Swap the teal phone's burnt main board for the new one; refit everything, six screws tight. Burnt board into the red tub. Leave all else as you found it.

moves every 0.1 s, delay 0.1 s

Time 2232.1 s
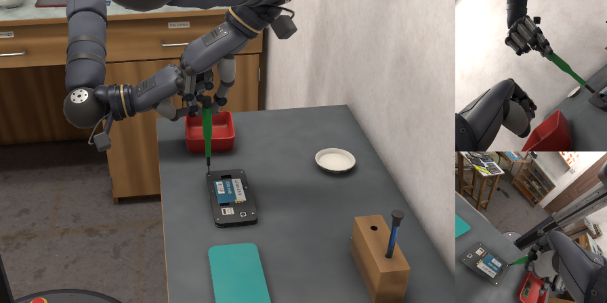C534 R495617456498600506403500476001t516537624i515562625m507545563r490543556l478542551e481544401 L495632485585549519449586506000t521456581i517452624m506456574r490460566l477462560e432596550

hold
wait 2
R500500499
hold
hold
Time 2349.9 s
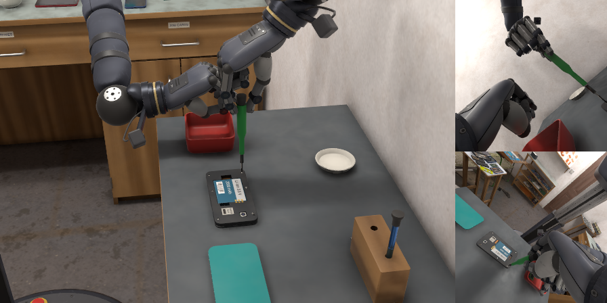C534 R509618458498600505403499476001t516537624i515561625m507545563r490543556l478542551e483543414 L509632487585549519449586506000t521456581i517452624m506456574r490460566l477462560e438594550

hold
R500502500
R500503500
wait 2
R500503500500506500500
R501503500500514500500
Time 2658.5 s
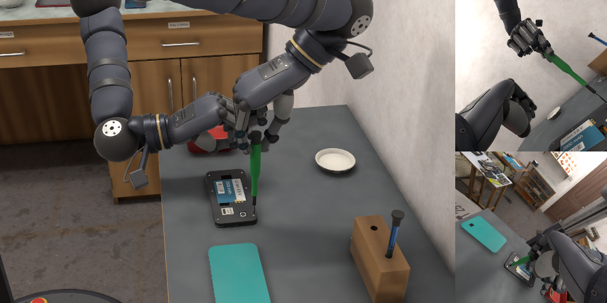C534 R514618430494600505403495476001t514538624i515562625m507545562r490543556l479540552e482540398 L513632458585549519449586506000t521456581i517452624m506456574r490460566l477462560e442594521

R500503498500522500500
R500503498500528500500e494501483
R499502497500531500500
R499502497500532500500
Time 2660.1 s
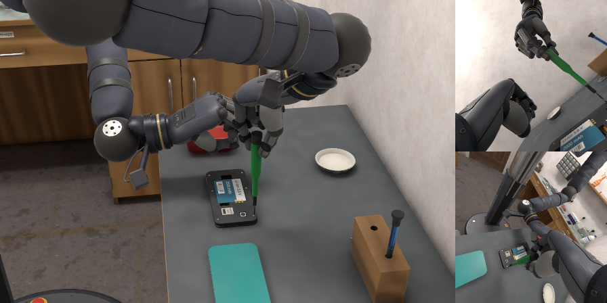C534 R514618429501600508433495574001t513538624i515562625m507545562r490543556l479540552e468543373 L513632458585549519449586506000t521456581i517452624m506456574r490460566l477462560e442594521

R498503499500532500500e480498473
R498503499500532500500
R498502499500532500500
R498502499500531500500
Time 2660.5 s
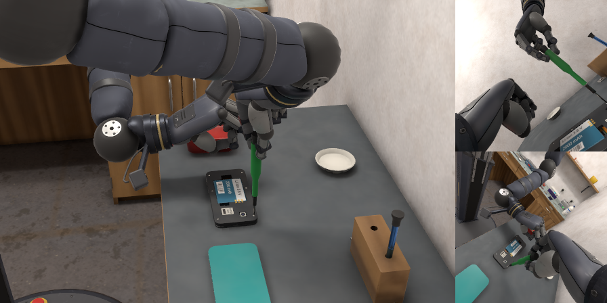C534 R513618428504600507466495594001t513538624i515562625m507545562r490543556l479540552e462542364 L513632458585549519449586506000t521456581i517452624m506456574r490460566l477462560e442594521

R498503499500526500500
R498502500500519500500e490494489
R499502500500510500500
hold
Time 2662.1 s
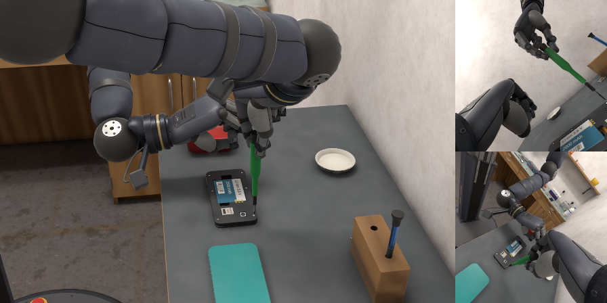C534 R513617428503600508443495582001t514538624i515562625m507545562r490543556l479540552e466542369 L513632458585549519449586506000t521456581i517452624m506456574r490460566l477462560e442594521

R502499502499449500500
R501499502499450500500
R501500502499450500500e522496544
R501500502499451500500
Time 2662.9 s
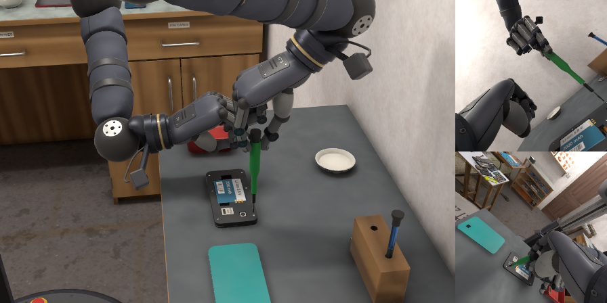C534 R514617430494600506403495477001t514538624i515562625m507545562r490543556l479540552e481540396 L513632458585549519449586506000t521456581i517452624m506456574r490460566l477462560e442594521

hold
hold
hold
R500500500
hold
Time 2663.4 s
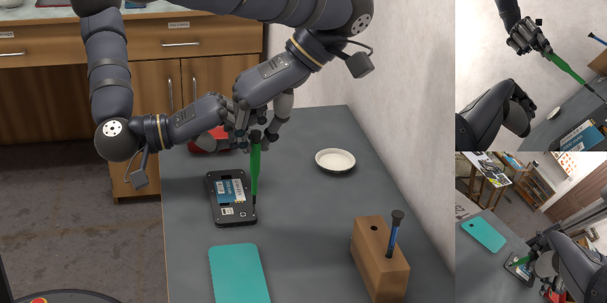C534 R514617429494600505403495476001t514538624i515562625m507545562r490543556l479540552e481540397 L513632458585549519449586506000t521456581i517452624m506456574r490460566l477462560e442594521

hold
R500501500
hold
hold
R500500500
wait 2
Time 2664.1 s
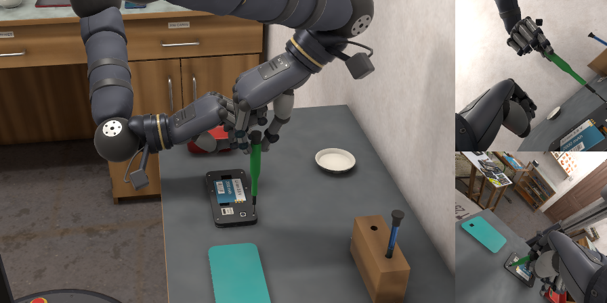C534 R514617429494600505403495476001t514538624i515562625m507545562r490543556l479540552e481540397 L513632458585549519449586506000t521456581i517452624m506456574r490460566l477462560e442594521

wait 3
R499501500
R499502500
hold
R500501500
hold
hold
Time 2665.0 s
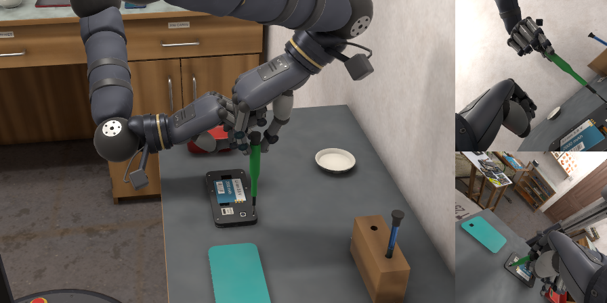C534 R514618429494600505403495476001t514538624i515562625m507545562r490543556l479540552e481541397 L513632458585549519449586506000t521456581i517452624m506456574r490460566l477462560e442594521

R500499500
R500498500
hold
hold
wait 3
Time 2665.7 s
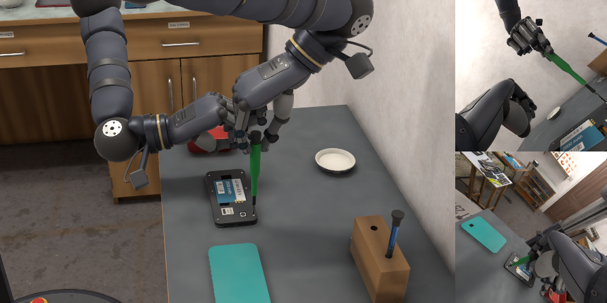C534 R514617429494600505403495476001t514538624i515562625m507545562r490543556l479540552e481540397 L513632458585549519449586506000t521456581i517452624m506456574r490460566l477462560e442594521

hold
hold
R500500500
hold
R500500500
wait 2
R500501500e501497501
R500503500
hold
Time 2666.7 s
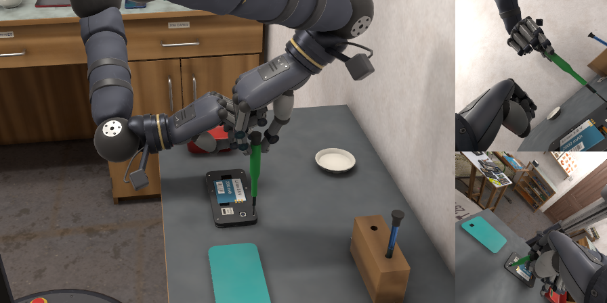C534 R514618429493600505403495476001t514538624i515562625m507545562r490543556l479540552e481540397 L513632458585549519449586506000t521456581i517452624m506456574r490460566l477462560e442594521

hold
hold
R500500500
R500498500
hold
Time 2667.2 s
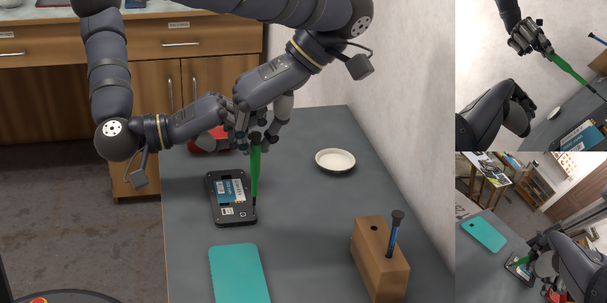C534 R514617429493600505403495476001t514538624i515562625m507545562r490543556l479540552e481540397 L513632458585549519449586506000t521456581i517452624m506456574r490460566l477462560e442594521

hold
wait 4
R500501500
R500503501
hold
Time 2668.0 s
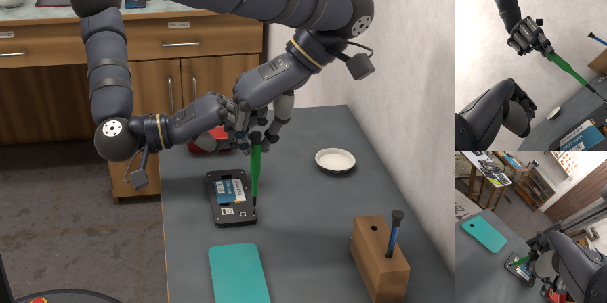C534 R514618429494600505403495476001t514538624i515562625m507545562r490543556l479540552e481540397 L513632458585549519449586506000t521456581i517452624m506456574r490460566l477462560e442594521

hold
hold
R500499499
R500498499
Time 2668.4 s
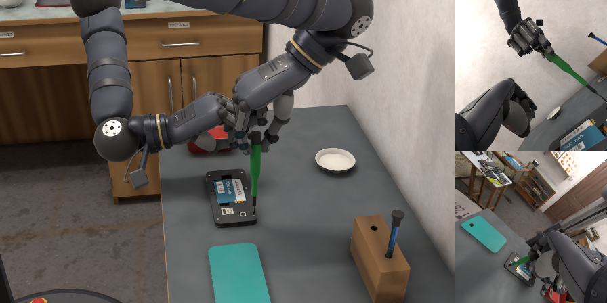C534 R514618429494600505403495476001t514538624i515562625m507545562r490543556l479540552e482540398 L513632458585549519449586506000t521456581i517452624m506456574r490460566l477462560e442594521

R500498500
R500499501
hold
hold
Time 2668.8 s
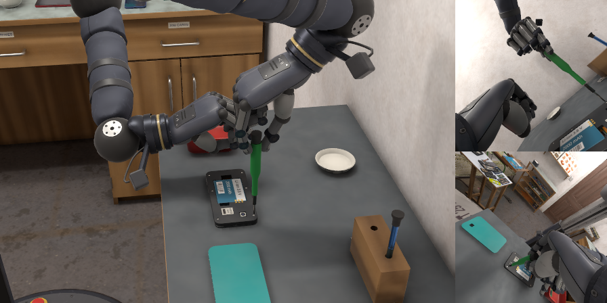C534 R514617429494600505403495476001t514538624i515562625m507545562r490543556l479540552e482540397 L513632458585549519449586506000t521456581i517452624m506456574r490460566l477462560e442594521

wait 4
R499500500
hold
R500500499
hold
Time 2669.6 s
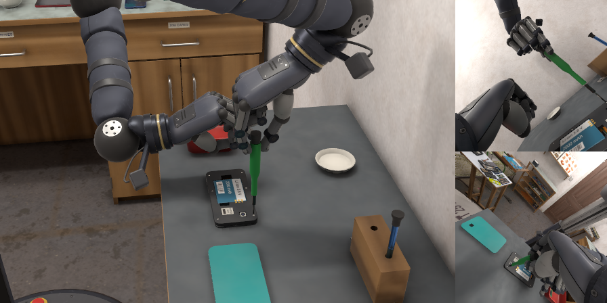C534 R514617429494600505403495476001t514538624i515562625m507545562r490543556l479540552e481540397 L513632458585549519449586506000t521456581i517452624m506456574r490460566l477462560e442594521

R500500500
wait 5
R500501500
R500502500
hold
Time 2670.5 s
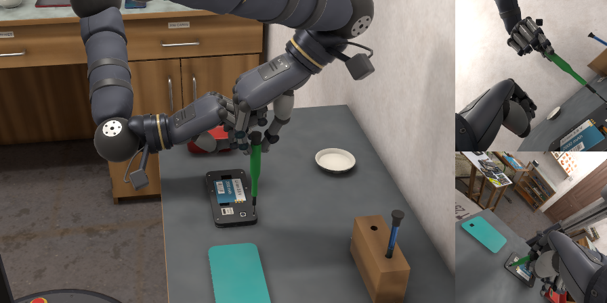C534 R514618429494600505403495476001t514538624i515562625m507545562r490543556l479540552e481540397 L513632458585549519449586506000t521456581i517452624m506456574r490460566l477462560e442594521

hold
R500502500
R500503500
hold
R500503500500501500500
R501503501500506500500
R501503501500513500500
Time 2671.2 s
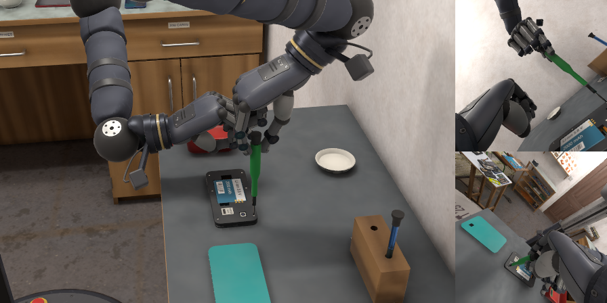C534 R514618430494600506402495479001t513538624i515562625m507545562r490543556l479540552e481540398 L513632458585549519449586506000t521456581i517452624m506456574r490460566l477462560e442594521

R501503499500522500500
R500503497500529500500
R499503496500532500500e492502477
R499503497500532500500
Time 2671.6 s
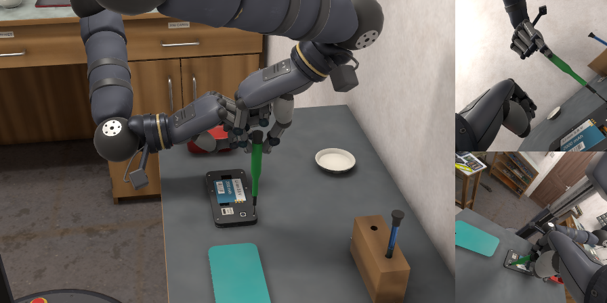C534 R514618430496600507401495511001t513538624i515562625m507545562r490543556l479540552e480542393 L513632458585549519449586506000t521456581i517452624m506456574r490460566l477462560e442594521

R500503497500532500500
R499503498500531500500
R499503498500526500500
R499503498500519500500
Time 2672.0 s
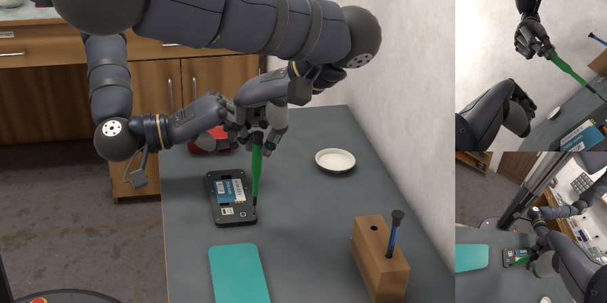C534 R514618429500600508418495557001t513538624i515562625m507545562r490543556l479540552e473543380 L513632458585549519449586506000t521456581i517452624m506456574r490460566l477462560e442594521

R499503498500510500500
hold
R500503500
hold
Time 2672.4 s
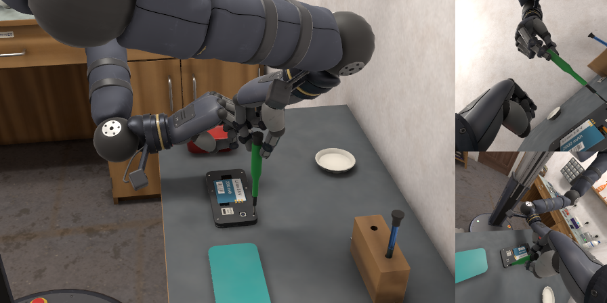C534 R514618428501600508423495564001t513538624i515562625m507545562r490543556l479540552e472543378 L513632458585549519449586506000t521456581i517452624m506456574r490460566l477462560e442594521

R500503499500501500500
R499503499500507500500e497498494
R499503499499514500500
R499503498499522500500
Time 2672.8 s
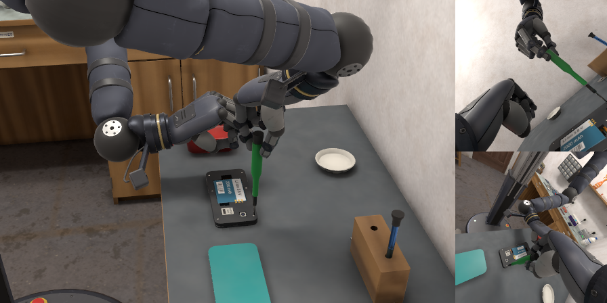C534 R514618429502600508430496571001t513538624i515562625m507545562r490543556l479540552e470542375 L513632458585549519449586506000t521456581i517452624m506456574r490460566l477462560e442594521

R498503498500528500500
R498503497500531500500
R498503498500532500500e478497473
R497503498500533500500
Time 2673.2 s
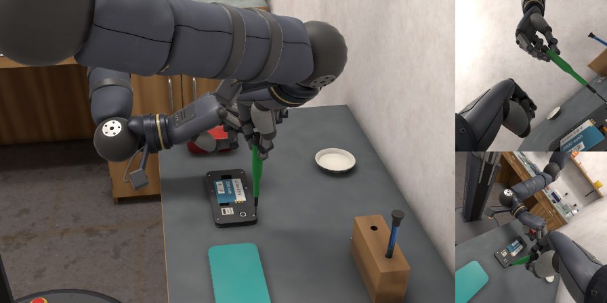C534 R514618428505600506466496594001t513538624i515562625m507545562r490543556l479540552e462542365 L513632458585549519449586506000t521456581i517452624m506456574r490460566l477462560e442594521

R498502499500531500500
R498502499501526500500
R498503499501519500500e490494489
R499502499500510500500
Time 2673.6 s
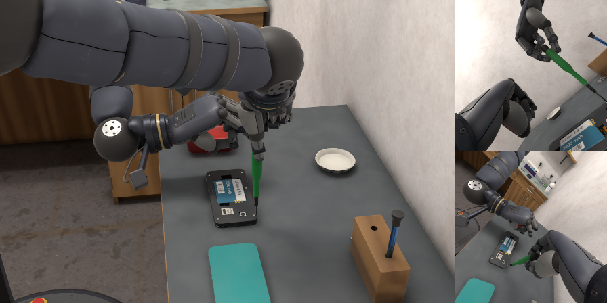C534 R513618428507600505500495600001t513538624i515562625m507545562r490543556l479540552e456541358 L513632458585549519449586506000t521456581i517452624m506456574r490460566l477462560e442594521

hold
hold
hold
R499501499
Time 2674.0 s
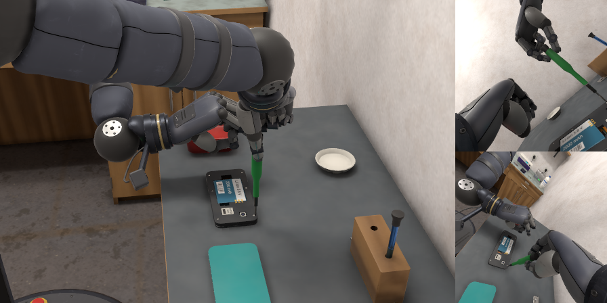C534 R513618428507600505506495600001t513538624i515562625m507545562r490543556l479540552e455539357 L513632458585549519449586506000t521456581i517452624m506456574r490460566l477462560e442594521

R499499499
R500497499
R500496500500499500500
R500497501500490500500
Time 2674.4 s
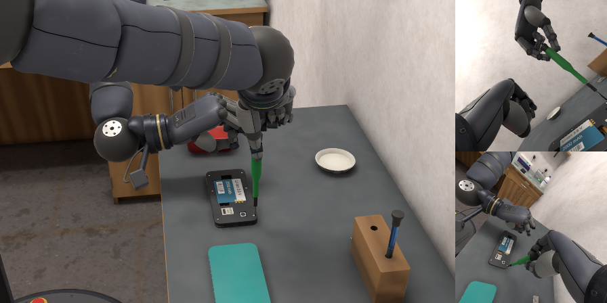C534 R513617428507600504506495600001t514538624i515562625m507545562r490543556l479540552e455539357 L513632458585549519449586506000t521456581i517452624m506456574r490460566l477462560e442594521

R499499502500479501500
R500500502499465501500
R502500501499455500500e531504533
R503500502500450500500
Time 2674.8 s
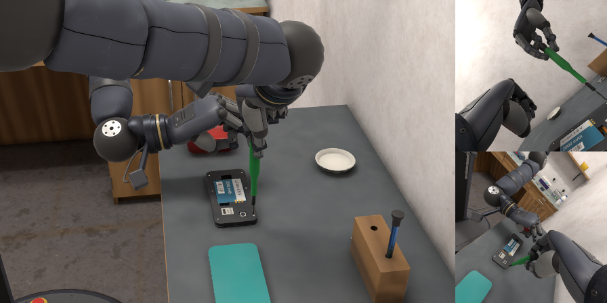C534 R513617428505600506468496595001t514538624i515562625m507545562r490543556l479540552e459541362 L513632458585549519449586506000t521456581i517452624m506456574r490460566l477462560e442594521

R503500502500449500500
R501499502500449500500
R501499502499449500500e527496547
R501500502499449500500
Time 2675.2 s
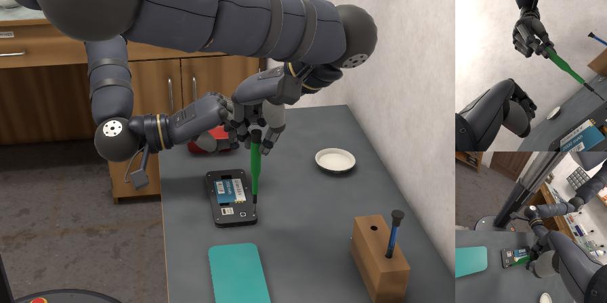C534 R514617429499600508408496539001t514538624i515562625m507545562r490543556l479540552e475542384 L513632458585549519449586506000t521456581i517452624m506456574r490460566l477462560e442594521

R501499502499451500500
R500500501499460500500e512495528
R501500501499471500500
R500500500499484500500
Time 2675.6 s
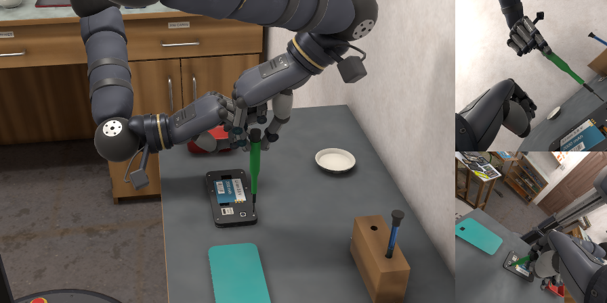C534 R514617430494600506402495481001t514538624i515562625m507545562r490543556l479540552e481540396 L513632458585549519449586506000t521456581i517452624m506456574r490460566l477462560e442594521

R500501500
R500501499
hold
R500501500
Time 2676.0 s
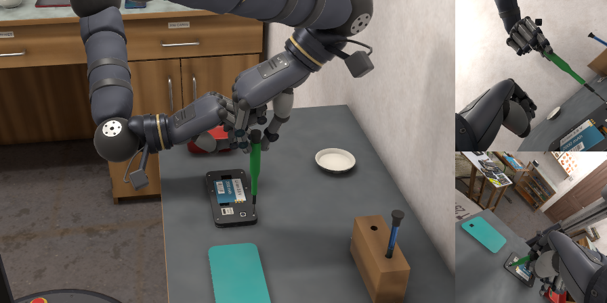C534 R514617429494600505403495476001t514538624i515562625m507545562r490543556l479540552e481540397 L513632458585549519449586506000t521456581i517452624m506456574r490460566l477462560e442594521

hold
hold
hold
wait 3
R500502501
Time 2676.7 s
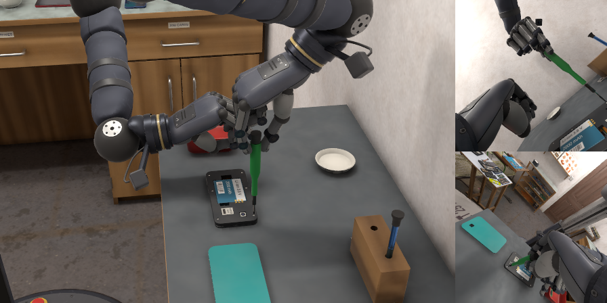C534 R514617429494600505403495476001t514538624i515562625m507545562r490543556l479540552e481540397 L513632458585549519449586506000t521456581i517452624m506456574r490460566l477462560e442594521

R499503501
R499502500
hold
hold
R500500500
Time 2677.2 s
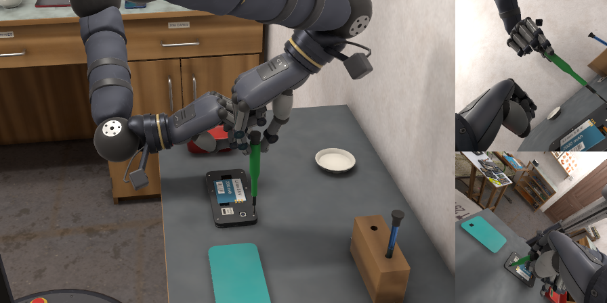C534 R514618429494600505403495476001t514538624i515562625m507545562r490543556l479540552e481540397 L513632458585549519449586506000t521456581i517452624m506456574r490460566l477462560e442594521

R500498500
hold
R499499500
hold
hold
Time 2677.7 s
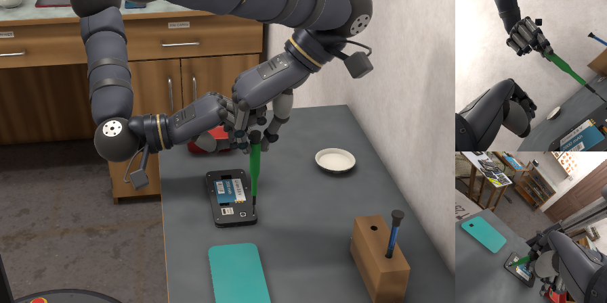C534 R514617429494600505403495476001t514538624i515562625m507545562r490543556l479540552e481540397 L513632458585549519449586506000t521456581i517452624m506456574r490460566l477462560e442594521

hold
R501500500
hold
hold
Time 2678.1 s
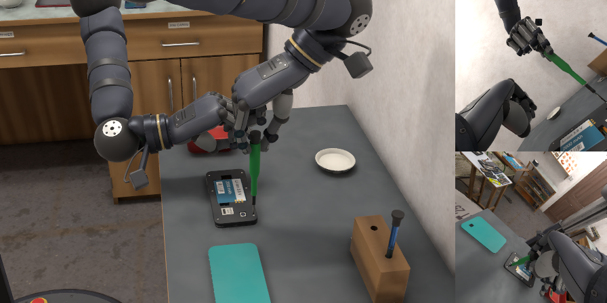C534 R514617429494600505403495476001t514538624i515562625m507545562r490543556l479540552e481540397 L513632458585549519449586506000t521456581i517452624m506456574r490460566l477462560e442594521

R500500500
hold
hold
R500501500
R500503500
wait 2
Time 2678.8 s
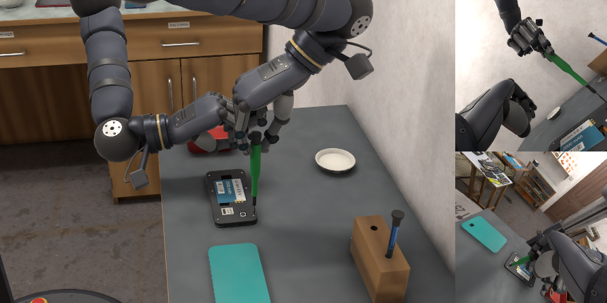C534 R514618429494600505403495476001t514538624i515562625m507545562r490543556l479540552e481540397 L513632458585549519449586506000t521456581i517452624m506456574r490460566l477462560e442594521

hold
R500503500
hold
R500503500
R501503500500506500500
R501503500500514500500
R501503499500522500500e497502490
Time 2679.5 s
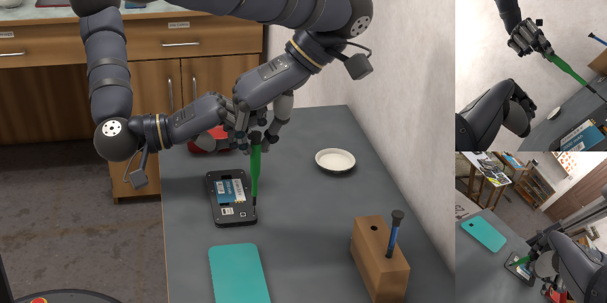C534 R514618430494600505402495479001t513538624i515562625m507545562r490543556l479540552e481541397 L513632458585549519449586506000t521456581i517452624m506456574r490460566l477462560e442594521

R500503498500528500500
R500503497500532500500
R500503497500532500500
R500503497500532500500e487504473
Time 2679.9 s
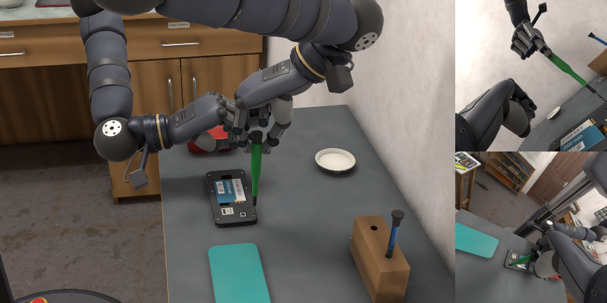C534 R514618429496600507402495517001t513538624i515562625m507545562r490543556l479540552e479542391 L513632458585549519449586506000t521456581i517452624m506456574r490460566l477462560e442594521

R499503498500531500500
R499503498500526500500
R499503498500519500500
R500503499501511500500e495499490
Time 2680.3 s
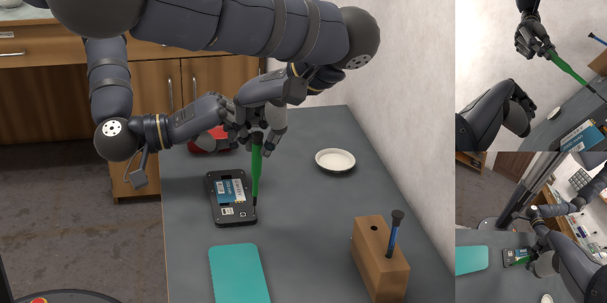C534 R514618429500600507418496556001t513538624i515562625m507545562r490543556l479540552e473543381 L513632458585549519449586506000t521456581i517452624m506456574r490460566l477462560e442594521

hold
hold
hold
R499503499499506500500
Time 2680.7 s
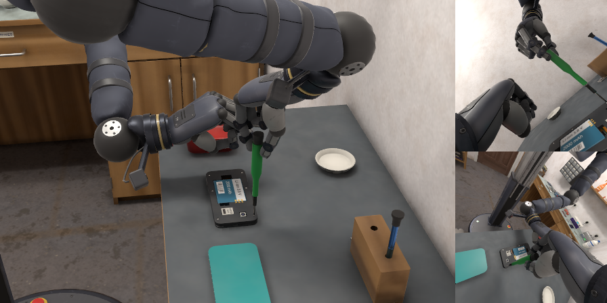C534 R514618429500600508423495564001t513538624i515562625m507545562r490543556l479540552e472543378 L513632458585549519449586506000t521456581i517452624m506456574r490460566l477462560e442594521

R499503498499514500500
R498503498500522500500
R498503498500529500500
R498503498500532500500
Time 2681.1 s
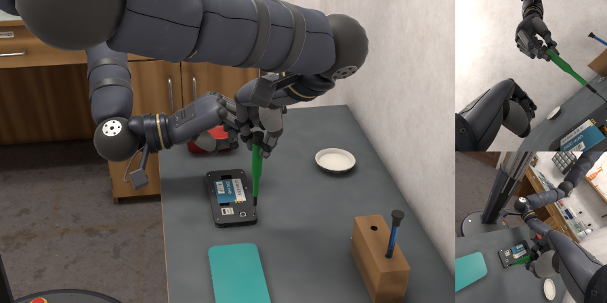C534 R514618429502600507440495580001t513538624i515562625m507545562r490543556l479540552e466543370 L513632458585549519449586506000t521456581i517452624m506456574r490460566l477462560e442594521

R498503498500532500500e478497473
R498503498500532500500
R499503499500531500500
R498503499500526500500
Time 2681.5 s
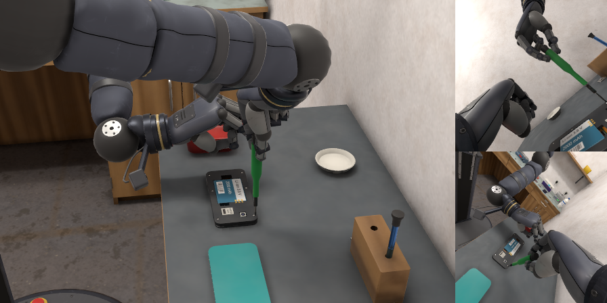C534 R513618428505600505483496598001t513538624i515562625m507545562r490543556l479540552e458541360 L513632458585549519449586506000t521456581i517452624m506456574r490460566l477462560e442594521

R498503499500519500500e490494489
R499503499500510500500
hold
R500503500500501500500
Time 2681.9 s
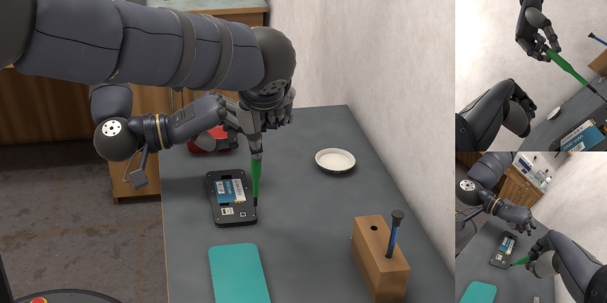C534 R513618428506600504505496600001t513538624i515562625m507545562r490543556l479540552e455540357 L513632458585549519449586506000t521456581i517452624m506456574r490460566l477462560e442594521

hold
hold
R500501498
R500499499
